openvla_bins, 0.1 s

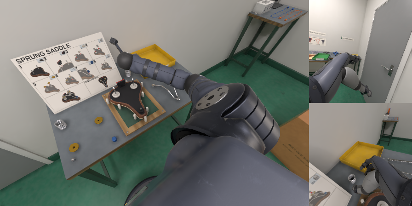R -148 -225 773, -46 12 88, 69 -57 44, 38, tips 15 9 124, 15 80 125, 6 43 74, -9 40 65, -21 39 59. L -578 173 136, -71 -10 70, 70 -21 68, 96, tips 15 12 123, 21 -106 124, 4 -106 125, -13 -107 122, -28 -104 102. Base. Head -50 53. Camera 1417, 0 -60 -80

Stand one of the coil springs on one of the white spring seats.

126 129 140 131 131 134 92 128 131 128 128 126 128 128 128 126 128 128 128 129 128 127 128 128 128 128 128 128 255 128 128 128 128 128 128 128 128 128 128 128 128 128 128 128 128 128 128 128 128
